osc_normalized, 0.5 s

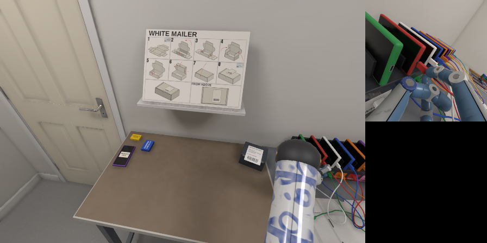R 601 -387 111, 57 -82 1, -82 -57 -1, 14, tips 0 27 98, 5 5 144, -8 6 144. Base. Camera 25 166 718, 79 13 -60, 17 -99 0

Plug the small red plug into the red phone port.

[0.003, -0.011, 0.003, -0.004, 0.011, 0.283, 1.00, 0.000, 0.000, 0.008, 0.000, 0.000, 0.000, 0.005, -0.007, 0.000, 0.000, 0.000, 0.000]
